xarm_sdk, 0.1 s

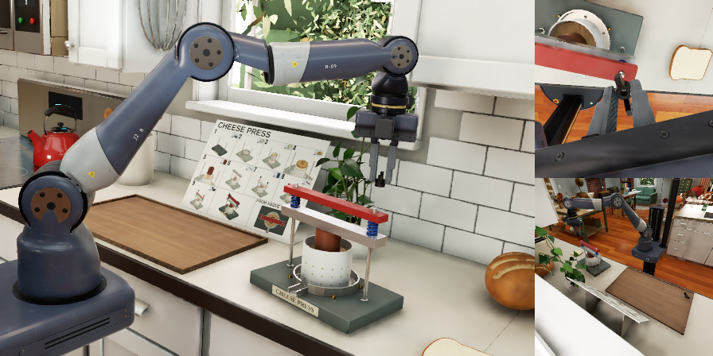R 480 -411 291, 0 -1 -100, 36 -93 1, 18. Base. Camera -502 -894 539, 77 59 -24, 62 -78 7
arm.set_servo_cartesian([480.4, -410.6, 290.9, 179.6, 0.2, 21.3])
arm.set_gripper_position(138)
base.move(0.0, 0.0, 0.0)

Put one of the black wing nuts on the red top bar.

arm.set_servo_cartesian([478.6, -409.6, 282.2, 179.6, 0.2, 21.3])
arm.set_gripper_position(2)
base.move(0.0, 0.2, 0.0)
